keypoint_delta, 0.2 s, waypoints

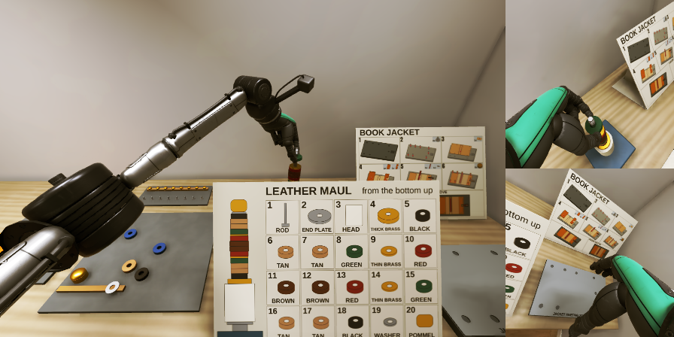R 446 213 191, 0 100 0, 33 0 95, 96, tips 15 -12 123, 21 106 124, 4 106 125, -13 107 122, -28 104 102. L 115 231 486, 34 93 -14, -36 -1 -93, 17, tips 15 -24 124, 15 -67 125, 7 -44 63, -10 -42 56, -22 -42 51. Base. Camera 465, 0 49 87, 100 1 0

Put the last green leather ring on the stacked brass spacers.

R500500500 L491521503524491507513490479t499495499i500505499m500500502r500499501l501501502 B500500500
